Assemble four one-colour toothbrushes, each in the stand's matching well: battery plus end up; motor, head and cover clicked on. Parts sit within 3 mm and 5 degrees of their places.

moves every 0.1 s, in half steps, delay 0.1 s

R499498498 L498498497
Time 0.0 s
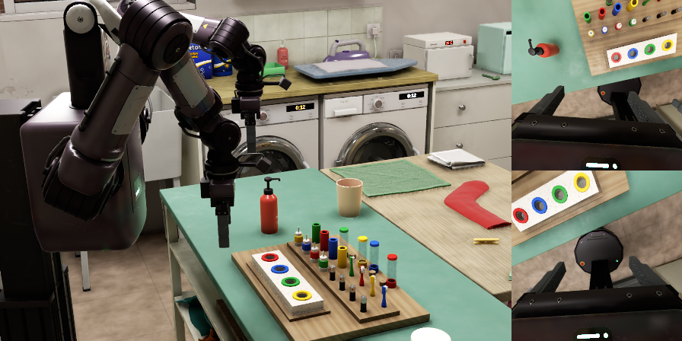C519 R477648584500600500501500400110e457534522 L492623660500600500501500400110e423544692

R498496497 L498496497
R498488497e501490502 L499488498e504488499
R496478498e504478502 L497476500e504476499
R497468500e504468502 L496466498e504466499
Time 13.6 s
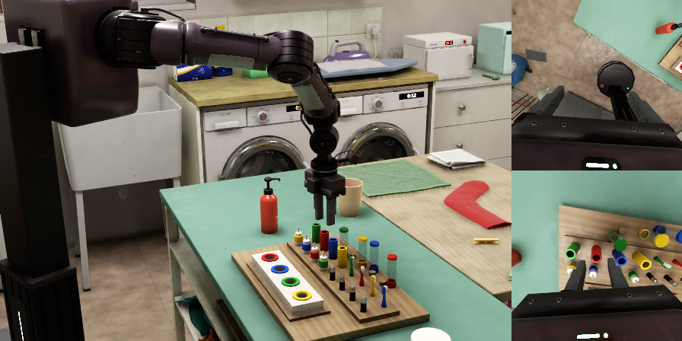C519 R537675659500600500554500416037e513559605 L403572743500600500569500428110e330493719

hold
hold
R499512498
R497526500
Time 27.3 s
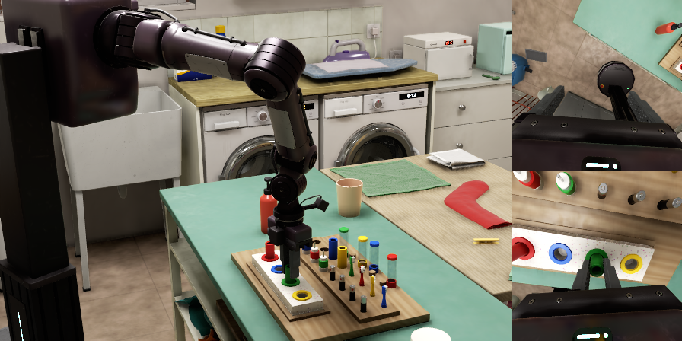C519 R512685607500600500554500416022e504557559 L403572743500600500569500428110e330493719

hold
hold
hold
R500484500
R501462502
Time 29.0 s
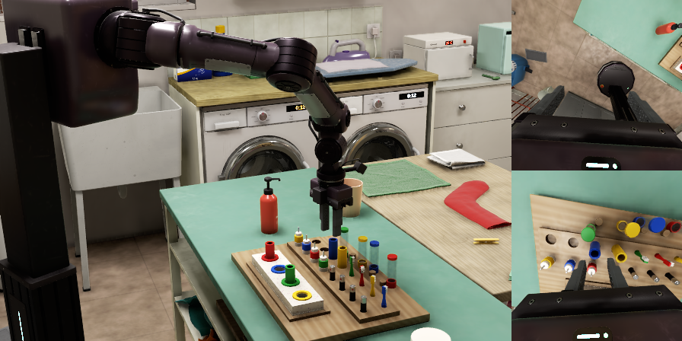C519 R540677646500600500554500416035e513562593 L403572743500600500569500428110e330493719

R499500498
hold
hold
hold
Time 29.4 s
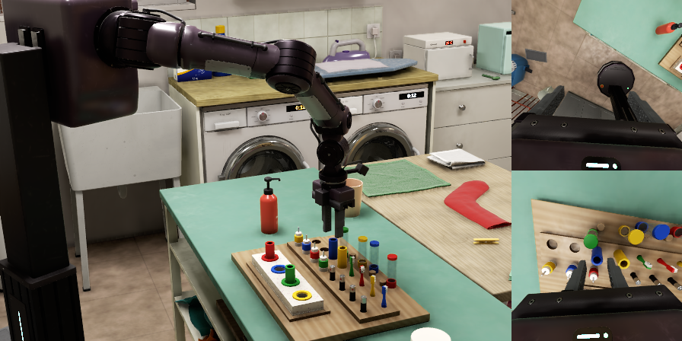C519 R541678647500600500554500416035e513562594 L403572743500600500569500428110e330493719

R500508500
R499520498
R499532498
R499536498
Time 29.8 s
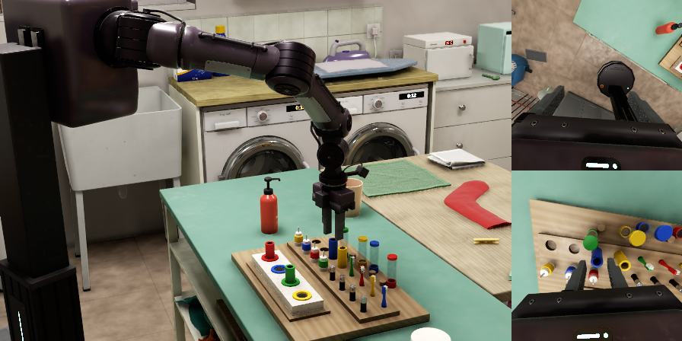C519 R541680647500600500554500416035e512564595 L403572743500600500569500428110e330493719

R499528498e496514525
R499514498
R497504500
hold
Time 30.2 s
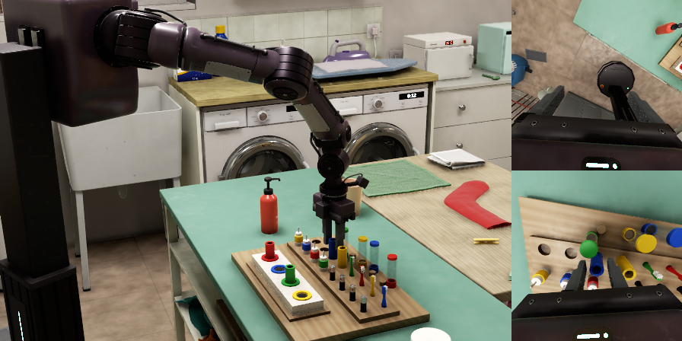C519 R541687647500600500554500416035e512567599 L403572743500600500569500428110e330493719

hold
R499498498500500500465
hold
hold
hold
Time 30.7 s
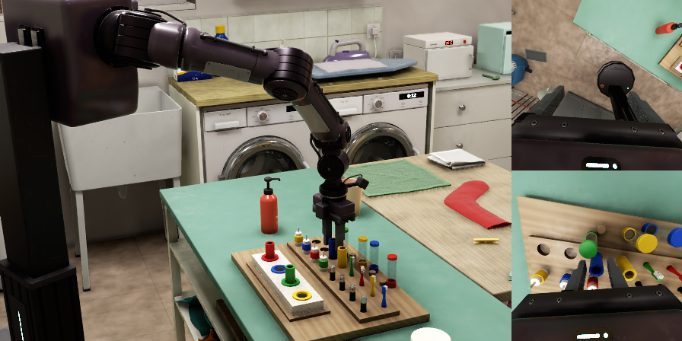C519 R541687647500600500554500416035e512567599 L403572743500600500569500428110e330493719

hold
hold
R497494500
R499476498
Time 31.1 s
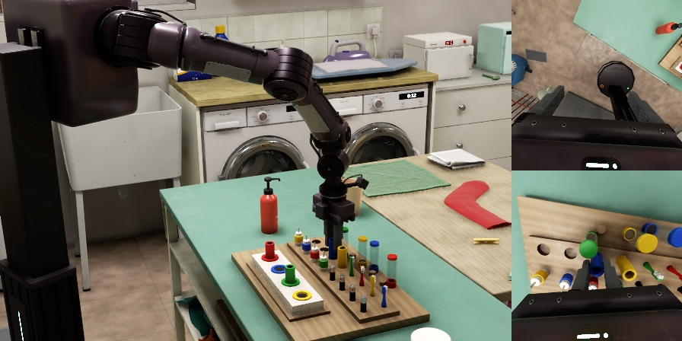C519 R541687647500600500554500416021e512567599 L403572743500600500569500428110e330493719

R498452497
R486428490
R470416479
R446432462
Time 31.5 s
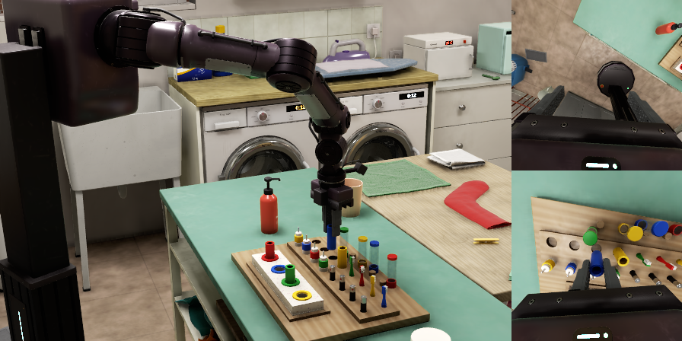C519 R539675646501600500554500416021e513561593 L403572743500600500569500428110e330493719

R424460449e492474430
R415486443e487486438
R412506442e484498443
R413522444e483504453
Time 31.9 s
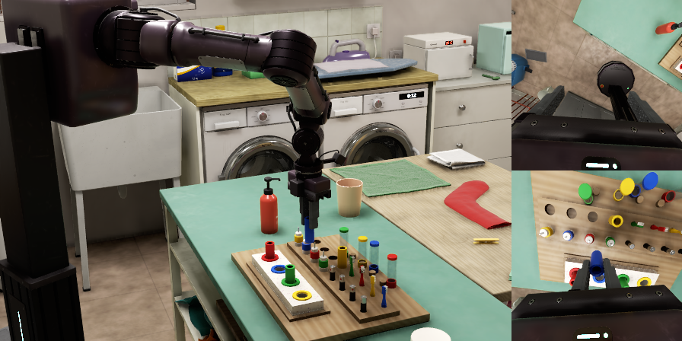C519 R523668634501600500554500416021e511555576 L402572743500600500569500428110e330493719

R420530447
R439532460
R460530475
R482518488
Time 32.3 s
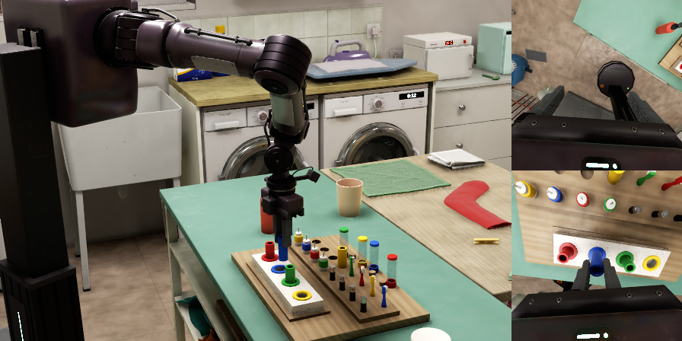C519 R508674625500600500554500416021e508556567 L403572743500600500569500428110e330493719

hold
R499500498
hold
hold
R497504500
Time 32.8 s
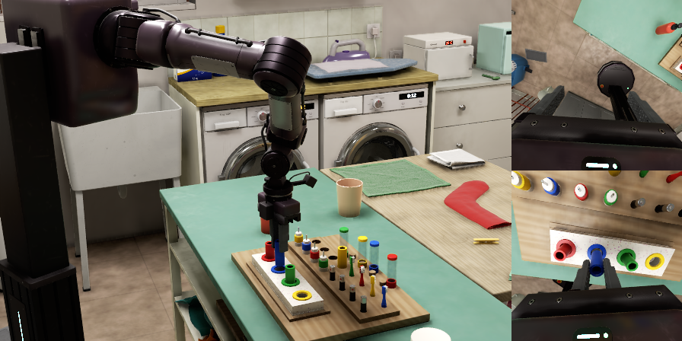C519 R506676623500600500554500416021e507557567 L403572743500600500569500428110e330493719

R497512500
R499516498
R499518498
R497522500
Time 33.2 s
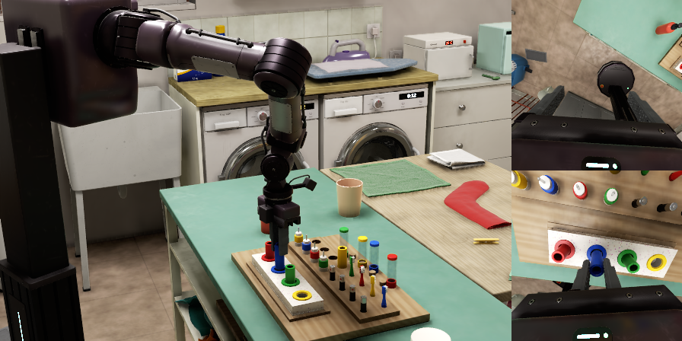C519 R506679623500600500554500416021e508558568 L403572743500600500569500428110e330493719

R500524500
R499522498
R497516500
R497506500
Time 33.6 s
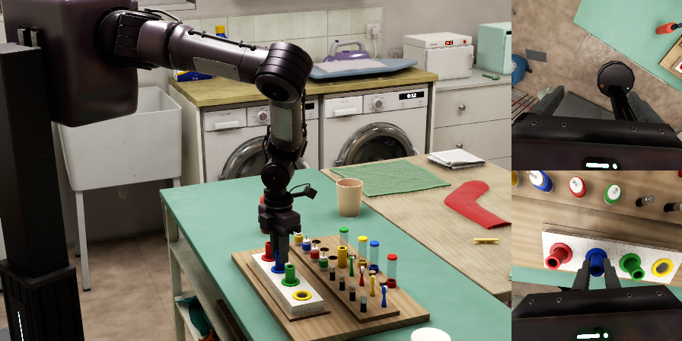C519 R506684623500600500554500416021e508561570 L403572743500600500569500428110e330493719

hold
hold
R499500498500500500514
hold
hold
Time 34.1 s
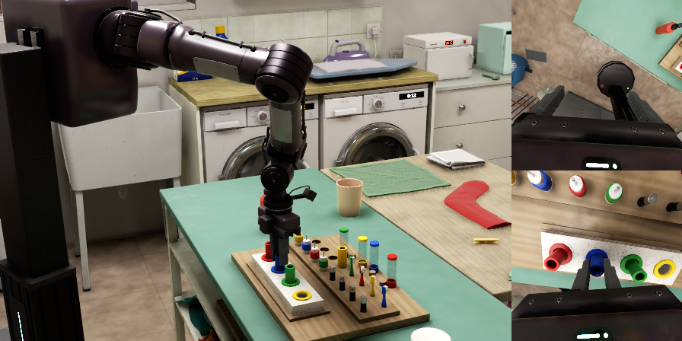C519 R506685623500600500554500416021e508561571 L403572743500600500569500428110e330493719

hold
hold
hold
R497488500
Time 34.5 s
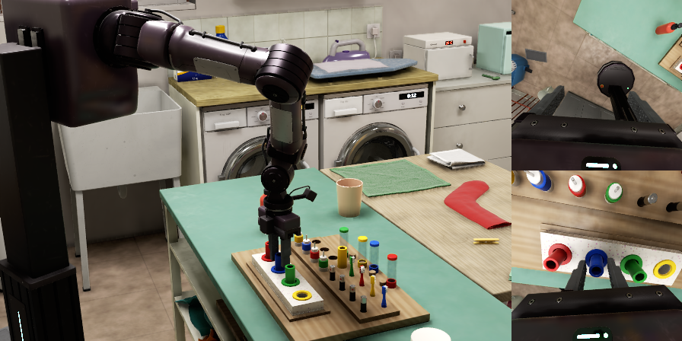C519 R506685623500600500554500416035e508561571 L403572743500600500569500428110e330493719

R499470498
R512456503
R537450510e503476498
R559456517
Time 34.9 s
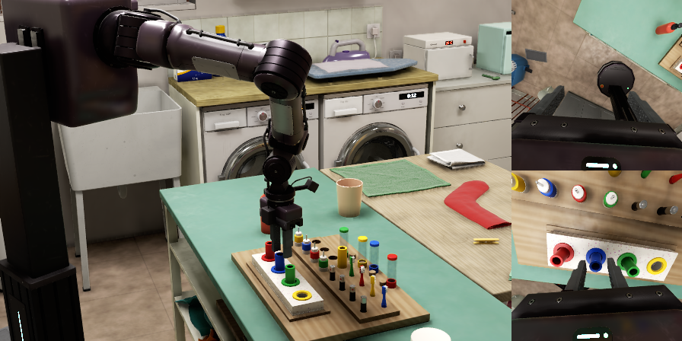C519 R509678624500600500554500416035e508559568 L403572743500600500569500428110e330493719

R578468523
R586482524
R592490525
R589500525
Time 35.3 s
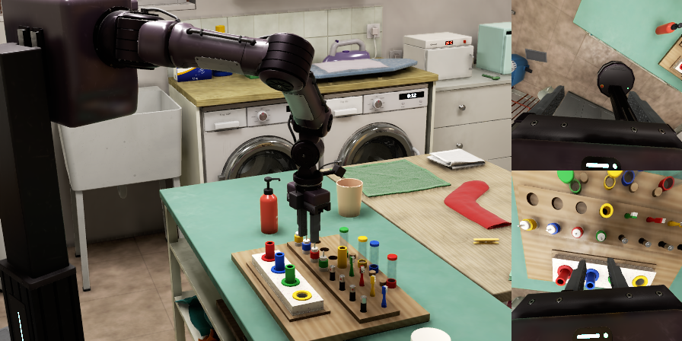C519 R524672628500600500554500416035e510556572 L403572743500600500569500428110e330493719

R583510524e515510563
R566522517e513514562
R540528511
R515524504
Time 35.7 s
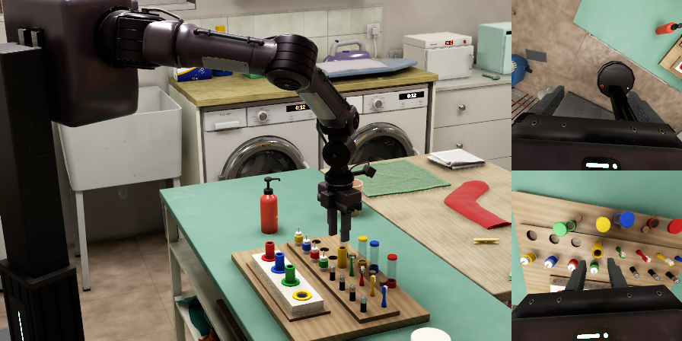C519 R543675634500600500554500416035e512558584 L403572743500600500569500428110e330493719

R503510500
hold
hold
hold
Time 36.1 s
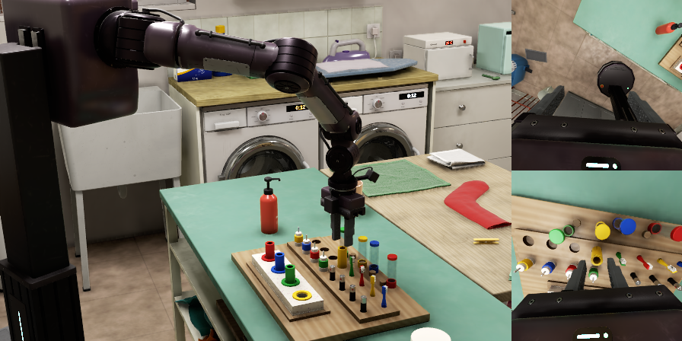C519 R545678635500600500554500416035e513560587 L403572743500600500569500428110e330493719

R499508498
R499518498
R497530500
R497538500
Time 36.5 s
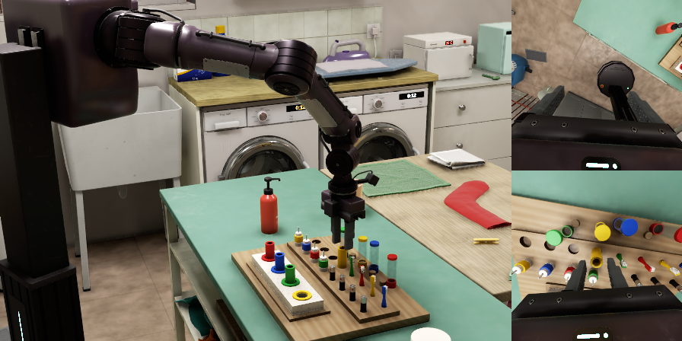C519 R545681634500600500554500416035e512562588 L403572743500600500569500428110e330493719

R499528498
R499514498
hold
hold
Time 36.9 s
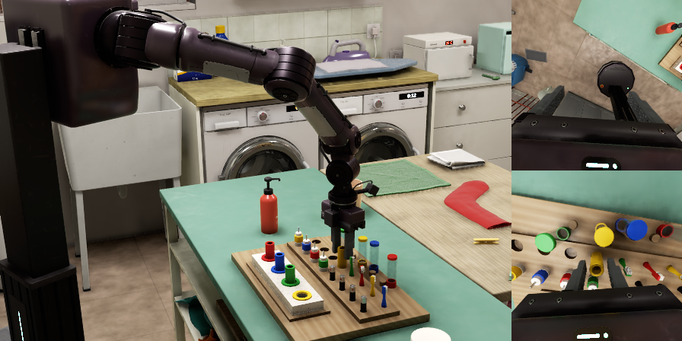C519 R545687634500600500554500416035e512566591 L403572743500600500569500428110e330493719

R499498498500500500464
hold
hold
hold
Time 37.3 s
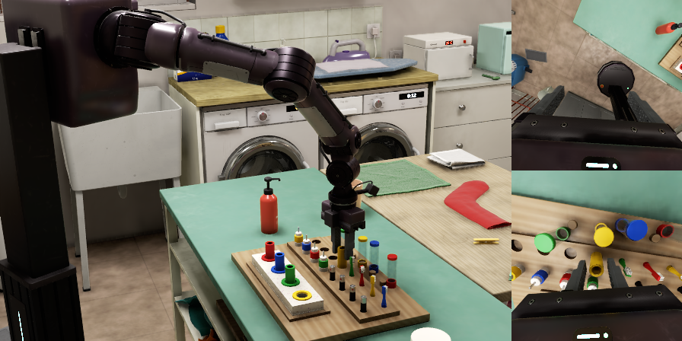C519 R545687634500600500554500416035e512566591 L403572743500600500569500428110e330493719

hold
hold
hold
hold
R497494500
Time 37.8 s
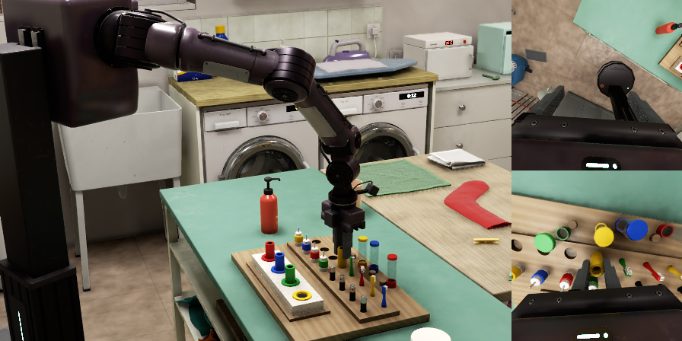C519 R545687634500600500554500416022e512566591 L403572743500600500569500428110e330493719

R497476500
R496454498
R492442489
R483442476e500464458
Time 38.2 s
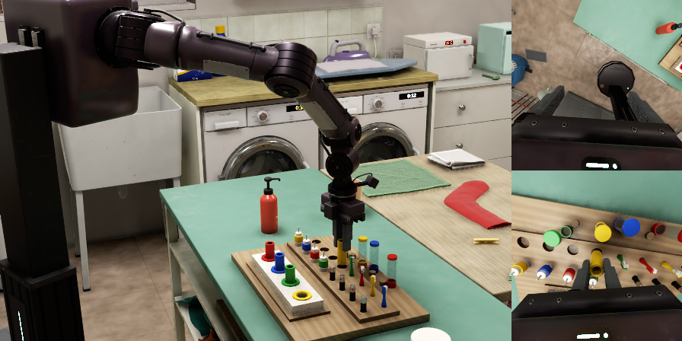C519 R545682634500600500554500416022e512563588 L403572743500600500569500428110e330493719

R467454450e494464443
R450470427e483474424
R444482415
R443488413
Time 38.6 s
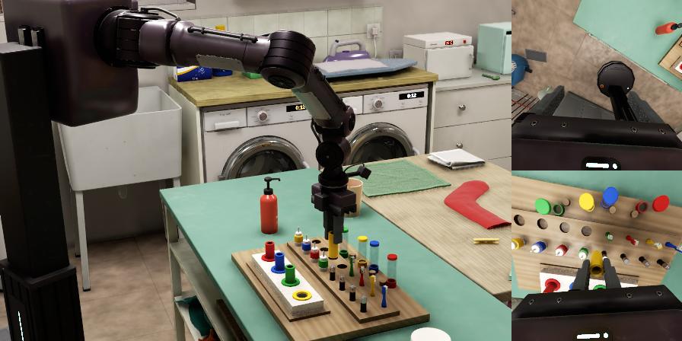C519 R537672622500600500554500416022e510555573 L403572743500600500569500428110e330493719

R442492411
R443496413
R444504415
R446512421
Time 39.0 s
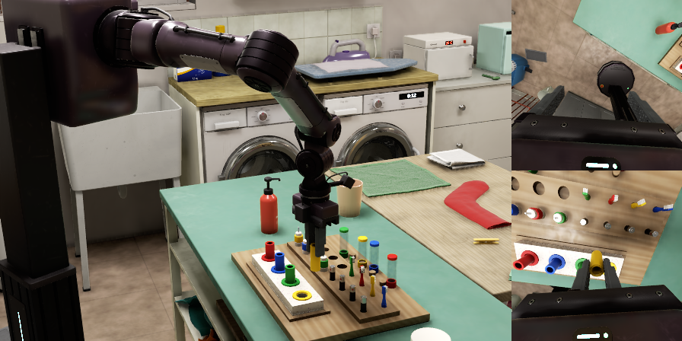C519 R525671602500600500554500416022e500552553 L403572743500600500569500428110e330493720

R461522442
R477528465
R490518485
R496504498
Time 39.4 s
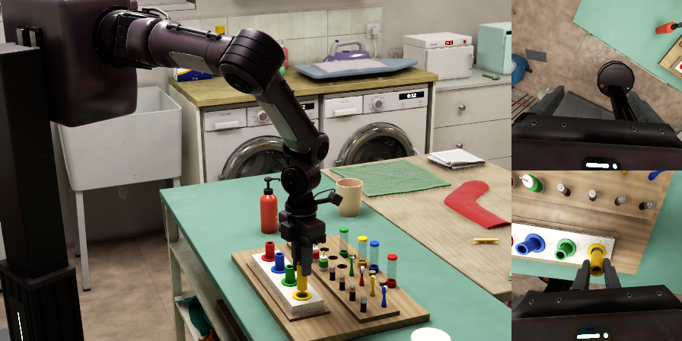C519 R517676591500600500554500416022e494551545 L403572743500600500569500428110e330493720

hold
hold
hold
hold
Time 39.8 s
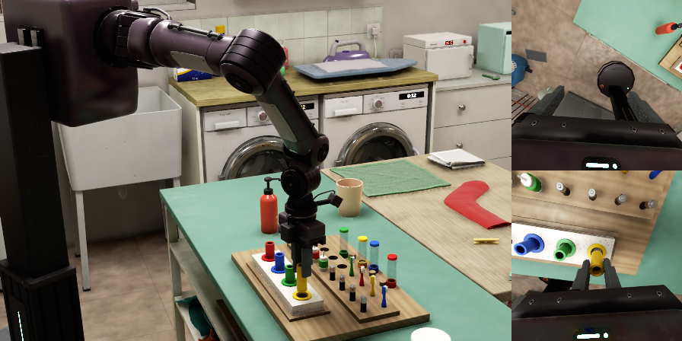C519 R517676591500600500554500416022e494551545 L403572743500600500569500428110e330493720

hold
R498500501
hold
hold
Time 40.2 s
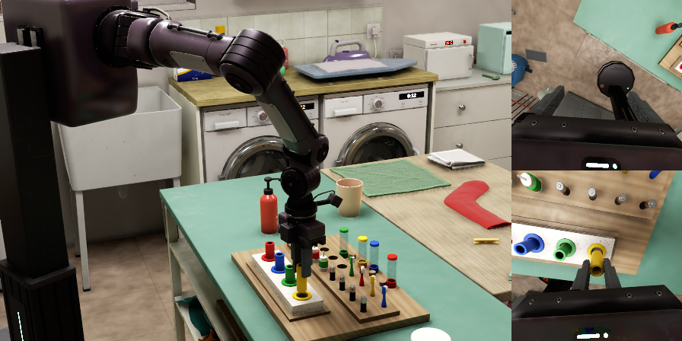C519 R517676591500600500554500416022e494551546 L403572743500600500569500428110e330493720

hold
hold
R497504500
R498512501
R498516501
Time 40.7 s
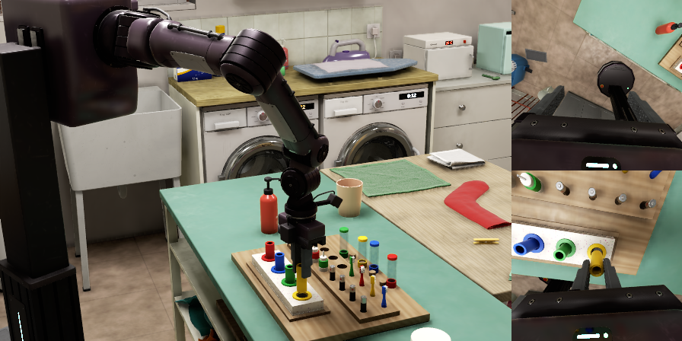C519 R517677591500600500554500416022e494551546 L403572743500600500569500428110e330493720

R498516501
R497520500
R497524500
R497522500
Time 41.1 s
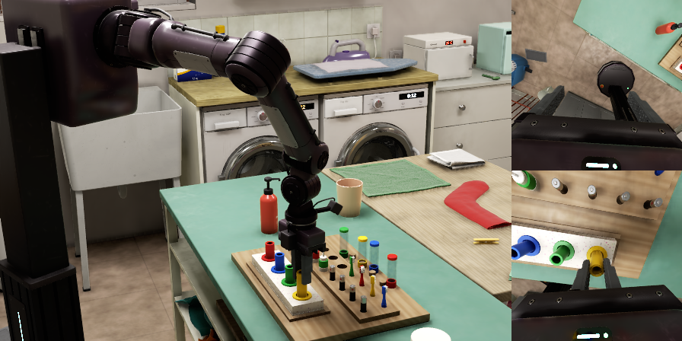C519 R517681591500600500554500416022e497553548 L403572743500600500569500428110e330493720

R497516500
hold
hold
R497500500500500500514
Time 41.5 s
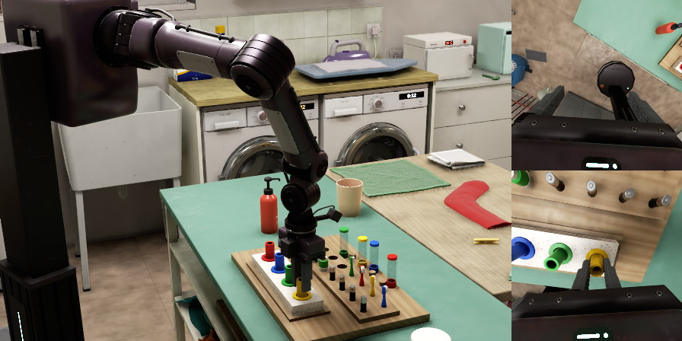C519 R517685591500600500554500416022e498554551 L403572743500600500569500428110e330493720

hold
hold
hold
hold
hold
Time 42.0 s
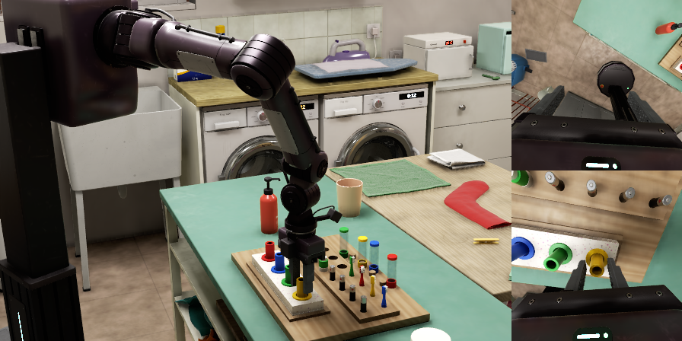C519 R517685591500600500554500416036e498554551 L403572743500600500569500428110e330493720

R500494500
R500472500
R502450499
R517444493
R538450485500500500490
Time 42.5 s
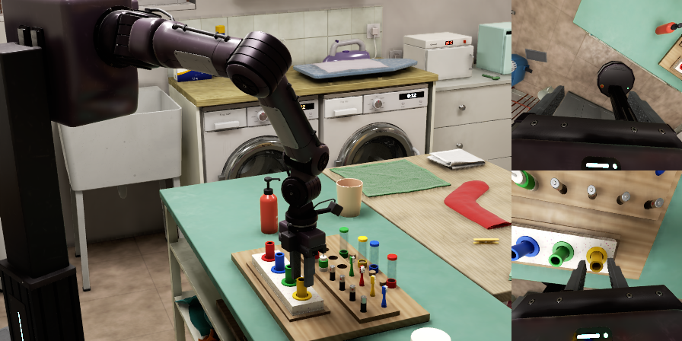C519 R518679591500600500554500416036e496552548 L403572743500600500569500428110e330493720

R568474478
R592500471
R601518469
R597528470
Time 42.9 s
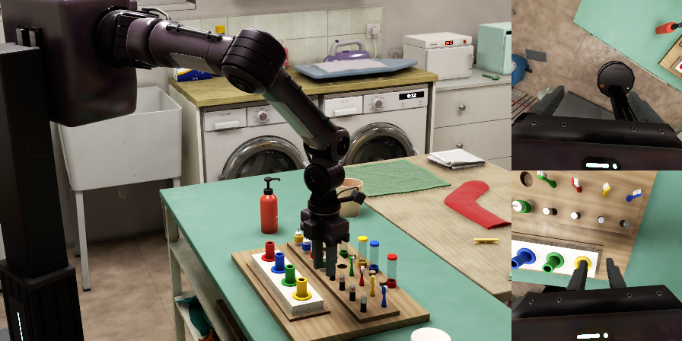C519 R532674586500600500554500416026e496551548 L402572743500600500569500428110e330493720

R570532477
R540530484
R519518492
hold
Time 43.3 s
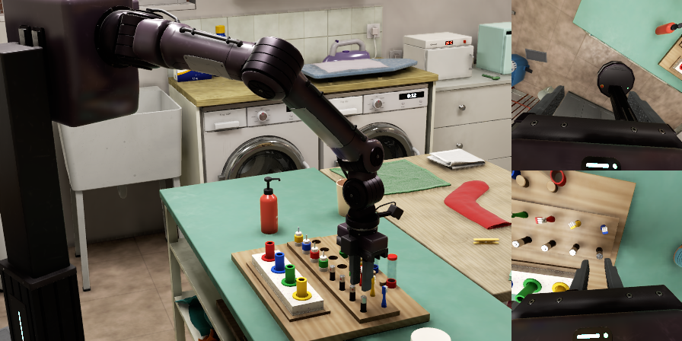C519 R549681581499600500554501416026e503556557 L403572743500600500569500428110e330493720

hold
hold
R497514500
R497528500
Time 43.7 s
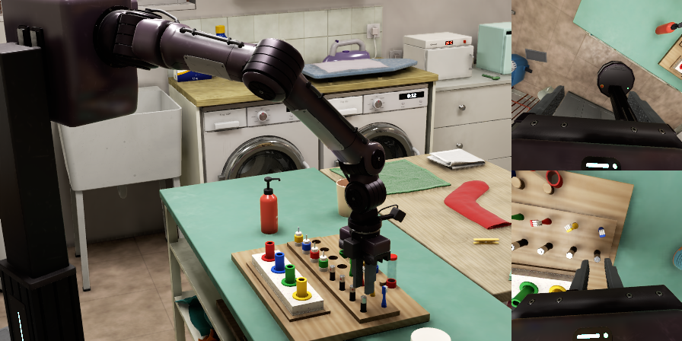C519 R550681581500600500554500416026e503557558 L403572743500600500569500428110e330493720

R497526500
R499516498
hold
hold
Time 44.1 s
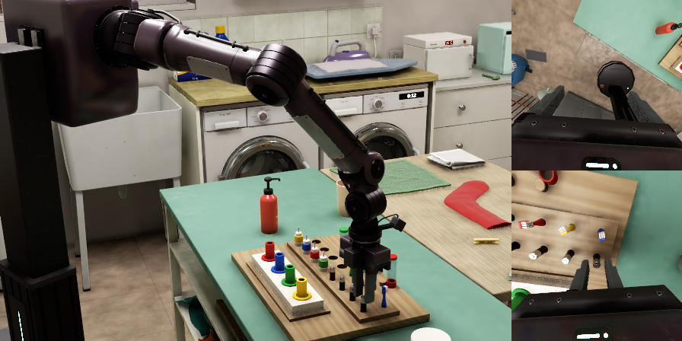C519 R550687581500600500554500416026e504560561 L403572743500600500569500428110e330493720

R496496501499502498474
hold
R498498501500500500500
hold
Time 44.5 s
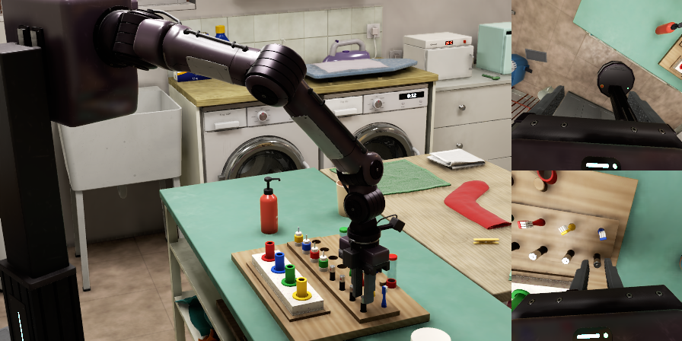C519 R550687581500600500554500416026e504560561 L403572743500600500569500428110e330493720

hold
hold
hold
hold
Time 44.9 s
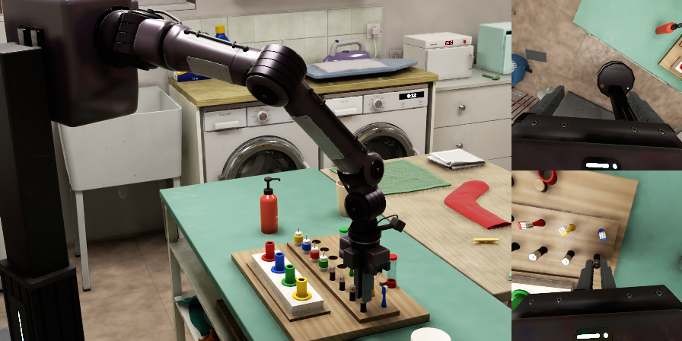C519 R550687581500600500554500416011e504560561 L403572743500600500569500428110e330493720

R497494500
R497474500
R496448501
R476426507
R452416512
